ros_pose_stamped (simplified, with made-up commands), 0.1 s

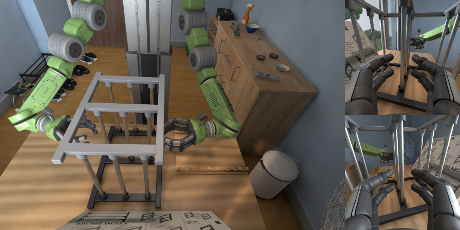R 556 -163 154, 25 97 -1, 97 -25 0, 36, tips 18 -26 147, 18 26 146, -18 26 146, -18 -26 147. L 557 106 155, 23 -97 0, -97 -23 0, 36, tips 18 26 146, 18 -26 147, -18 -26 146, -18 26 147. Base. Camera 964 91 666, -71 6 -70, 2 100 6
right_pose: {position: {x: 0.5565, y: -0.1628, z: 0.1536}, orientation: {x: -0.561, y: -0.435, z: -0.557, w: 0.432}}
right_gripper: {position: 0.0363}
right_thumb: {thumb_x: 0.0185, thumb_y: -0.0263, thumb_z: 0.1470}
right_index: {index_x: 0.0184, index_y: 0.0261, index_z: 0.1462}
right_middle: {middle_x: -0.0184, middle_y: 0.0261, middle_z: 0.1462}
right_ring: {ring_x: -0.0184, ring_y: -0.0264, ring_z: 0.1469}
left_pose: {position: {x: 0.5569, y: 0.1064, z: 0.1547}, orientation: {x: 0.555, y: -0.437, z: 0.555, w: 0.440}}
left_gripper: {position: 0.0363}
left_thumb: {thumb_x: 0.0182, thumb_y: 0.0262, thumb_z: 0.1464}
left_index: {index_x: 0.0184, index_y: -0.0261, index_z: 0.1467}
left_middle: {middle_x: -0.0184, middle_y: -0.0262, middle_z: 0.1463}
left_ring: {ring_x: -0.0184, ring_y: 0.0259, ring_z: 0.1465}
base: {forward: 0.0000, left: 0.0000, turn_left: 0.000}

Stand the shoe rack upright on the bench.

right_pose: {position: {x: 0.5569, y: -0.1549, z: 0.1520}, orientation: {x: -0.560, y: -0.432, z: -0.561, w: 0.430}}
right_thumb: {thumb_x: 0.0185, thumb_y: -0.0258, thumb_z: 0.1465}
right_index: {index_x: 0.0184, index_y: 0.0261, index_z: 0.1463}
right_middle: {middle_x: -0.0184, middle_y: 0.0258, middle_z: 0.1462}
right_ring: {ring_x: -0.0184, ring_y: -0.0263, ring_z: 0.1470}
left_pose: {position: {x: 0.5567, y: 0.1026, z: 0.1512}, orientation: {x: 0.557, y: -0.437, z: 0.553, w: 0.438}}
left_gripper: {position: 0.0362}
left_thumb: {thumb_x: 0.0182, thumb_y: 0.0263, thumb_z: 0.1464}
left_index: {index_x: 0.0184, index_y: -0.0264, index_z: 0.1466}
left_middle: {middle_x: -0.0184, middle_y: -0.0263, middle_z: 0.1462}
left_ring: {ring_x: -0.0184, ring_y: 0.0251, ring_z: 0.1465}
base: {forward: 0.0001, left: -0.0001, turn_left: 0.000}
